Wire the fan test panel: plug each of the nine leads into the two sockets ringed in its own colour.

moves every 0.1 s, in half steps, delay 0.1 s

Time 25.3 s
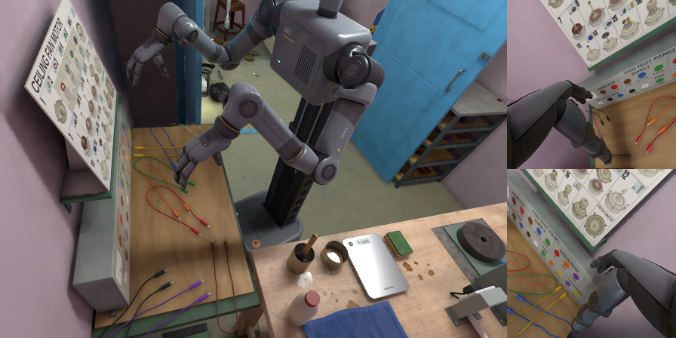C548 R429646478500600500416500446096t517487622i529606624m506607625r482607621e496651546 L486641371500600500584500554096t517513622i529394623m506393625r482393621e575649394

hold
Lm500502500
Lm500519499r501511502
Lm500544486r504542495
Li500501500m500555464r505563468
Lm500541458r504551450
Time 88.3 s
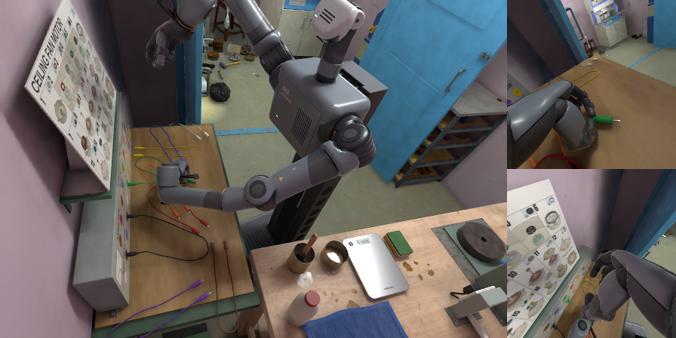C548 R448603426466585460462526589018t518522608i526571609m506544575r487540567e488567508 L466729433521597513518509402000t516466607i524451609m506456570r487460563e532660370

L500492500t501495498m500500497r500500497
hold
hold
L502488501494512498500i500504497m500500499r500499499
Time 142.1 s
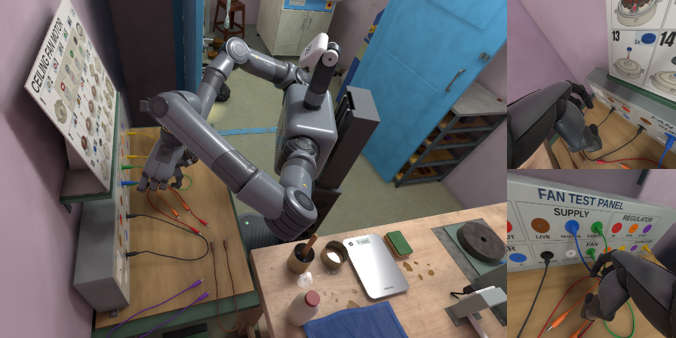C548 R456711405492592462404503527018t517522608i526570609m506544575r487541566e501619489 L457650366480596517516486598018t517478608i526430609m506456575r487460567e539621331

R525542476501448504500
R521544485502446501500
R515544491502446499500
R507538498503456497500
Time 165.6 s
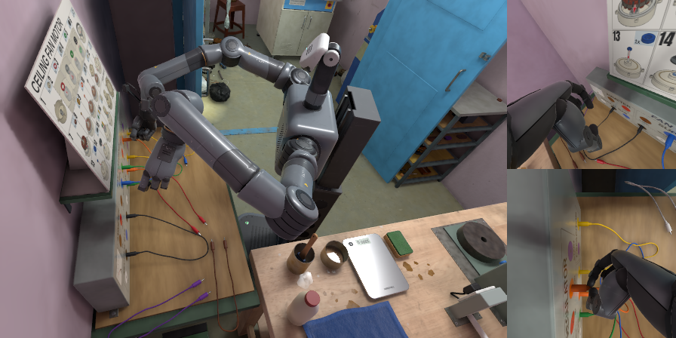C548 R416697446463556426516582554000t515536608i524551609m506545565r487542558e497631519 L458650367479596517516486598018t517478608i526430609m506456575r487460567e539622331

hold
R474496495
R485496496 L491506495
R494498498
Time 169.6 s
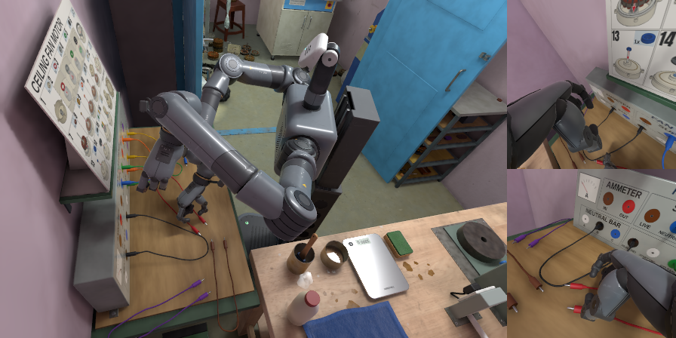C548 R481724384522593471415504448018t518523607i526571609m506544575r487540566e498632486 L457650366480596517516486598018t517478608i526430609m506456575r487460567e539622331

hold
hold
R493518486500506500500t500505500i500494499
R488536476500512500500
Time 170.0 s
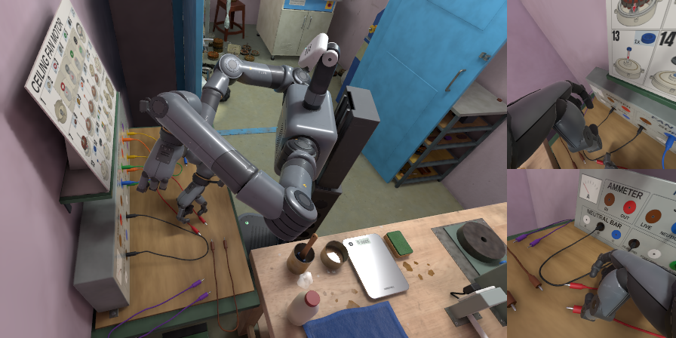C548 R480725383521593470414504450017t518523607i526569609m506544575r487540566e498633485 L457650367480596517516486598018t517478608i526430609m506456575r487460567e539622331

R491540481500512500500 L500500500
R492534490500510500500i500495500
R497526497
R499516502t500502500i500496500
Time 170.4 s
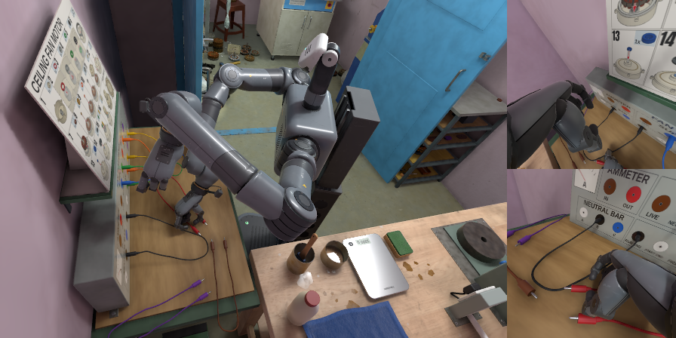C548 R479733380520593469411504456009t518528607i525562609m506544575r487540566e499638480 L457651366480596517516486598018t517478608i526430609m506456575r487460567e539622331

R499508502t500503500i500495500
R500506500
Rt499503500i499495500
Rt499503500i499495500
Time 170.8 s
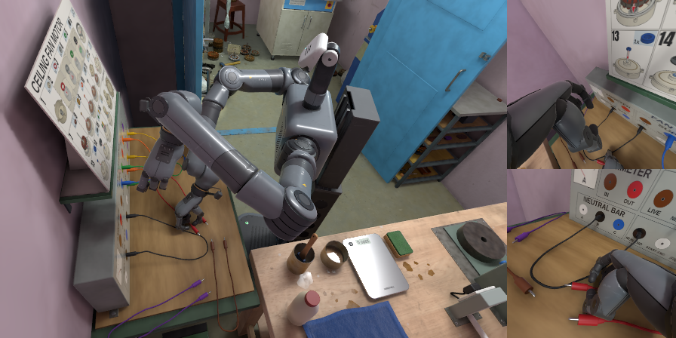C548 R479734380520593469411504456004t518531607i525558609m506544575r487540566e499639479 L457650366480596517516486598018t517478608i526430609m506456575r487460567e539622331

Ri500495500
Rt500504500i500495500
Rt500504500i499495499
Rt500504500i500498499
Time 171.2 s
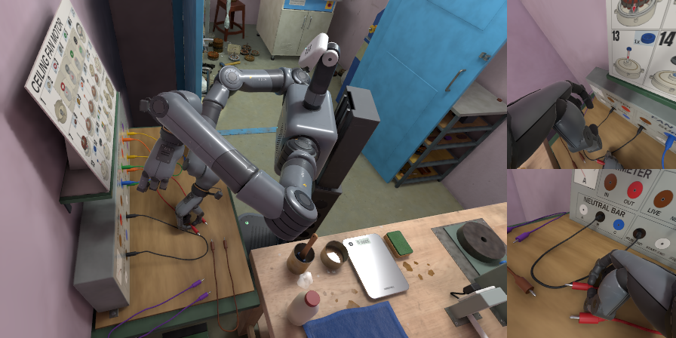C548 R479734380520593469411504456000t517533607i524552609m506544575r487540566e499639479 L457650367480596517516486598018t517478608i526430609m506456575r487460567e539622331

R498500499t501504499i500496498m500500499
R498496499t501507497i499493496m500500497r500500497
R498488499t501511495i499490493
R500480500t501507497i499493496m500500497r500500497
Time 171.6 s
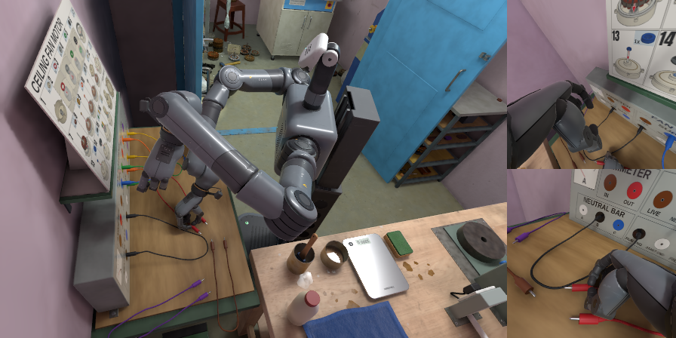C548 R479733380519593469410504456000t516535607i524550609m506544573r487540564e499638480 L457651366480596517516486598018t517478608i526430609m506456575r487460567e539622331

R502472501t502505499i500496498m500500497r500500497
R502468501m500500497r500500497e503472503
R502480501t502504499m500500497r500500497e502482499
R500492500m500500497r500501497e499496502
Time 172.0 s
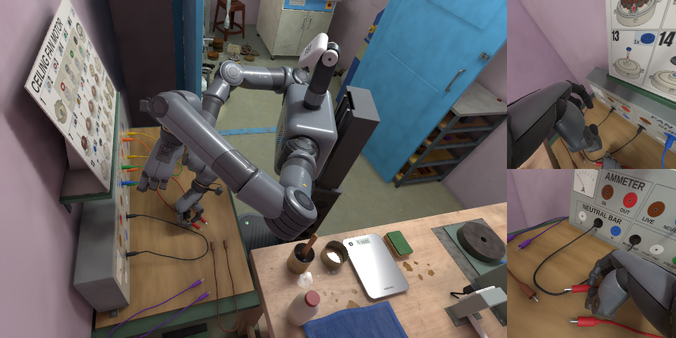C548 R479727380519593469410504456000t516535608i524551609m506544569r487540561e499634480 L457650367480596517516486598018t517478608i526430609m506456575r487460567e539621331

hold
hold
hold
R501482504503512495500
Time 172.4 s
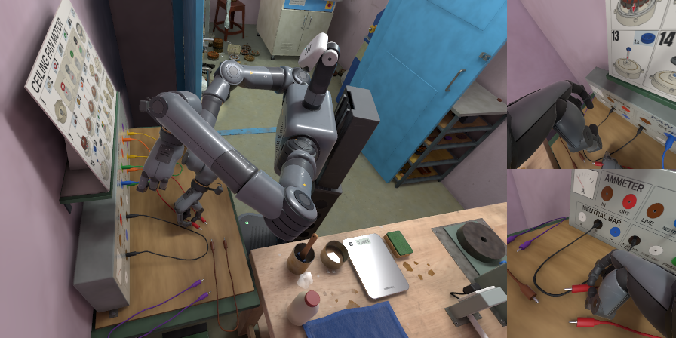C548 R479727380520593469410504456000t516535608i524551609m506544567r487541559e499634481 L457650367480596517516486598018t517478608i526430609m506456575r487460567e539621331

R504462509506526487500
R507438519507538481500m500500499r500501500
R511422530508546477500
R511412542507550473500i500495497
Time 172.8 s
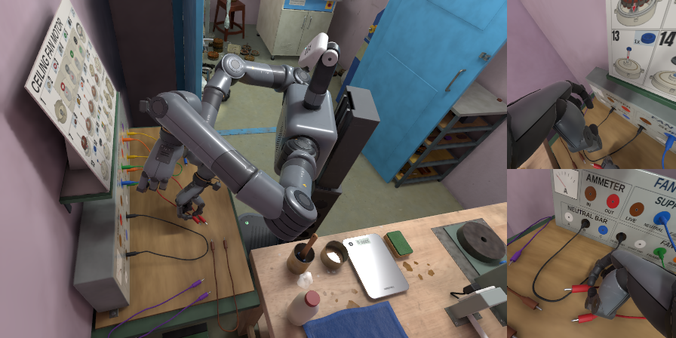C548 R480715384523592468403517481000t516535608i524550609m506544566r487542559e500626483 L457651366480596517516486598018t517478608i526430609m506456575r487460567e539621331

R509410552505550472500m500500501r500500501
R504414561503550472500
R499418566501550471500m500500502r500499502
R492428570497550472500
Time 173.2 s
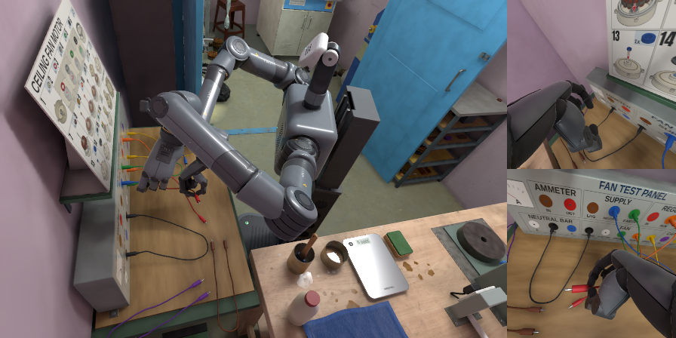C548 R481697396528587460409537518000t516535608i524550609m506544567r487542560e501616495 L457650366480596517516486598018t517478608i526430609m506456575r487460567e539621331

R485440573495550474500m500500502
R474454574493550473500r500500501e507484568
R466466572491550473500
R459480570490550475500
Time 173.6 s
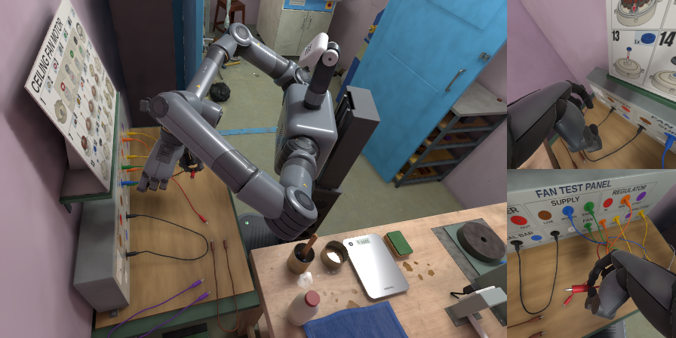C548 R476686411526579445430555546000t516535608i524550609m506544569r487541561e502612510 L457650367480596517516486598018t517478608i526430609m506456575r487460567e539621330

R449492567488550476500
R440506561485550479500
R436516555482550481500
R431526548482550483500m500500499r500500499
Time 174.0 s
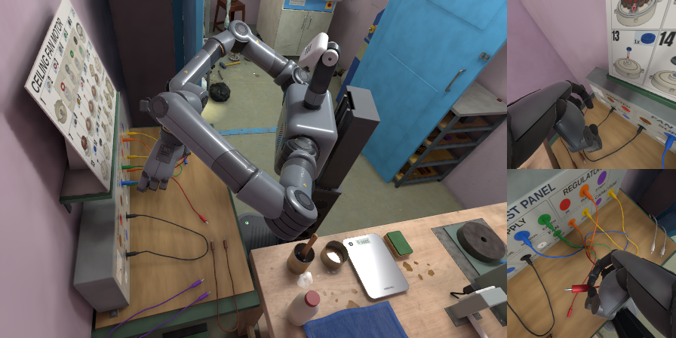C548 R463686424514569429461570560000t516535608i524550609m506544569r487541561e502617522 L457650367480596517516486598018t517478608i526430609m506456575r487460567e539621330

R425532542482550483500m500500498r500500498
R423536533479550486500e493536519
R422538523478550488500e491538510
R424534515478550490500r500500501e489536501
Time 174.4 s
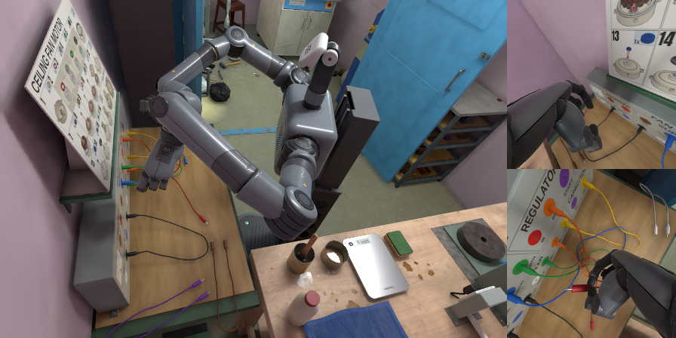C548 R446693431492557418493582557000t516535608i524550609m506544567r487541559e500625526 L457650367480596517516486598018t517478608i526430609m506456575r487460567e539621331

R430528506477550492500m500500501
R444518500480542497500
R462510496484530498500m500500502r500500501
R483502495492516500500
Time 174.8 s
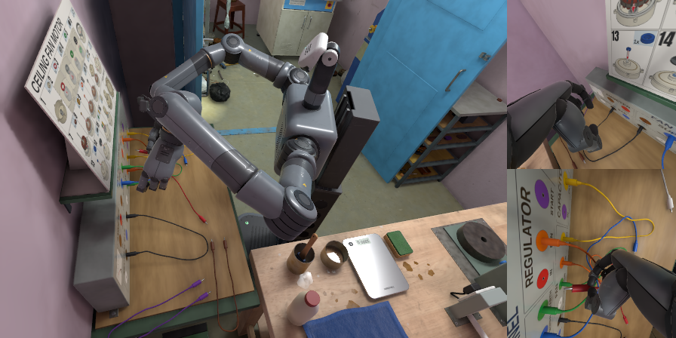C548 R432697431469545416512589544000t516535608i524550609m506544568r487541561e498631525 L457650367480596517516486598018t517478608i526430609m506456575r487460567e539621331

R496500499498506499500
hold
Rm500500499
R496502499m500500498r500500499
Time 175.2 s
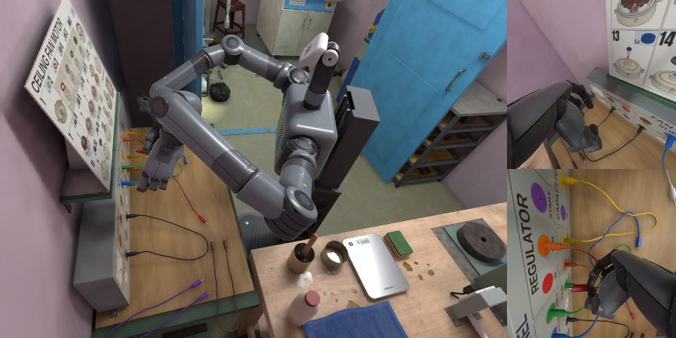C548 R432697430467545417514589543000t516535608i524550609m506544569r487541561e498631524 L457650366480596517516486598018t517478608i526430609m506456575r487460567e539621331

R482512489501506496500r500500498
R466522479502510492500m500500498
R466518481503512490500
R470506488503510490500
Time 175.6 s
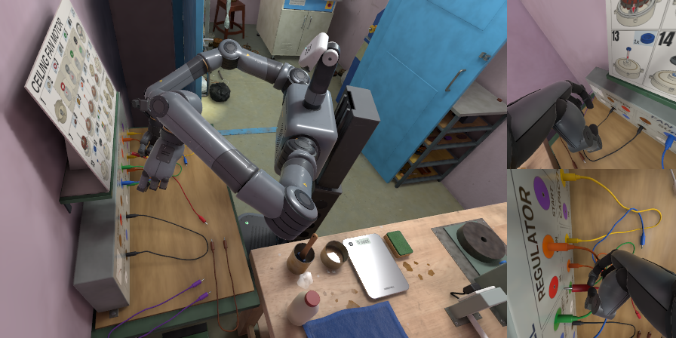C548 R426701427464547420521588543000t516535608i524550609m506544567r487541559e496635517 L457650366480596517516486598018t517478608i526430609m506456575r487460567e539621331

R481498495
R490498497500502500500
R494498500
R498498501
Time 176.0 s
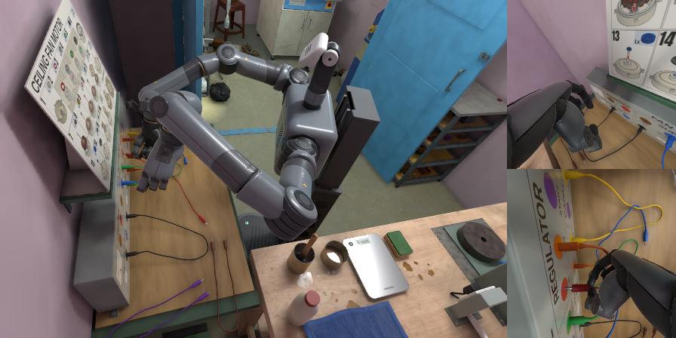C548 R423700427463549421524587543000t516535608i524550609m506544566r487541559e495636514 L457650367480596517516486598018t517478608i526430609m506456575r487460567e539621331

R498492506
R497484512
R494478515
R492478514t502506498
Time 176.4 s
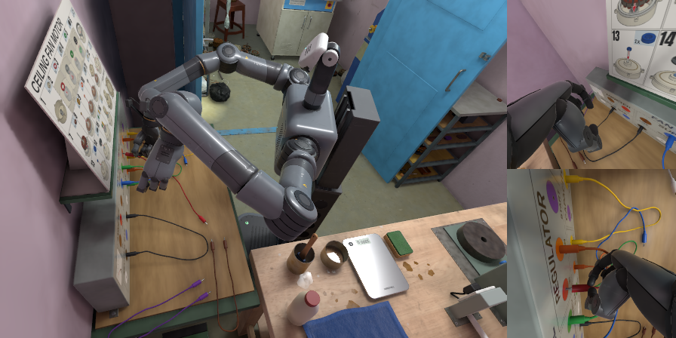C548 R423698428463549421524587543000t516535608i524551609m506544566r487541559e496635515 L457650366480596517516486598018t517478608i526430609m506456575r487460567e539621331

R492484508t502506497i500493496r500501499
Rt502507497m500500499
R494496498t502505498i500494497
Rm500500501r500499501
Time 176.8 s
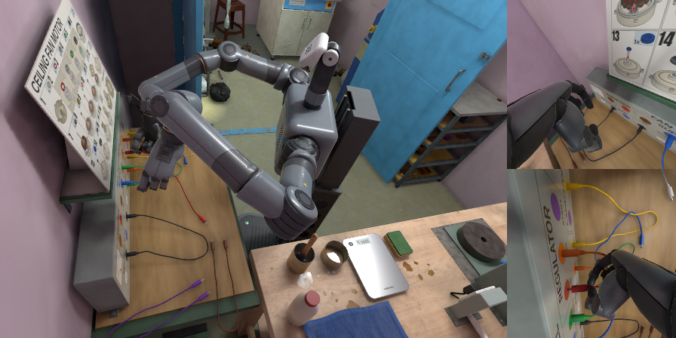C548 R422697430463549421524587543000t516535608i524551609m506544566r487542558e496634516 L457650367480596517516486598018t517478608i526430609m506456575r487460567e539621331

R494496498m500500503r500499502
R486496496r500499502
R479496492t502506497i500493496
R475496491
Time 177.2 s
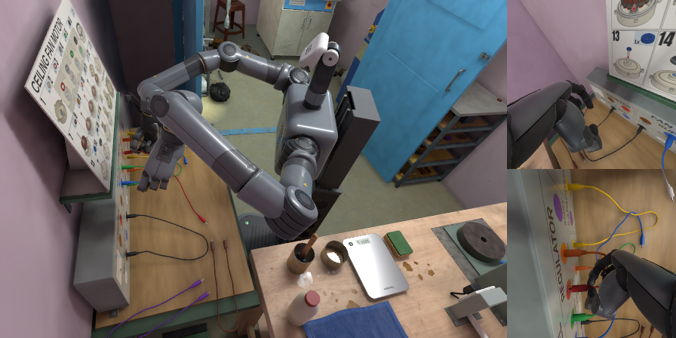C548 R421696430463549421524587543000t516534608i524551609m506544569r487541560e496635515 L457650367480596517516486598018t517478608i526430609m506456575r487460567e539621331

R469494492t502507497i499492496m500500499
R469494492t502508496i499491495r500501499
R473494493t503505497i500494497
R479496492
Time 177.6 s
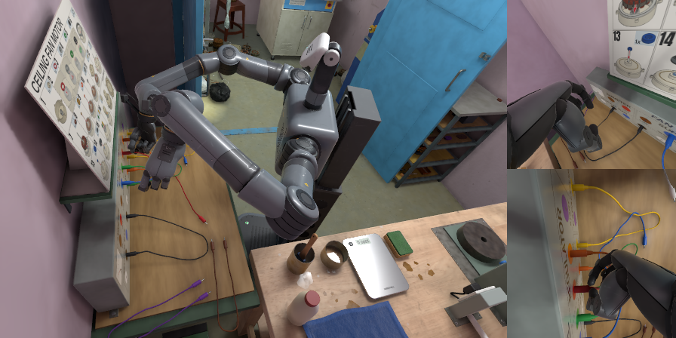C548 R419696429463549421524587543000t512535608i524552608m506544568r487542560e495636512 L457650367480596517516486598018t517478608i526430609m506456575r487460567e539621331

R484496491
R494498492i499493498m500500501r500499501 L495504495
R503498495
R503498497500500500500 L494502498
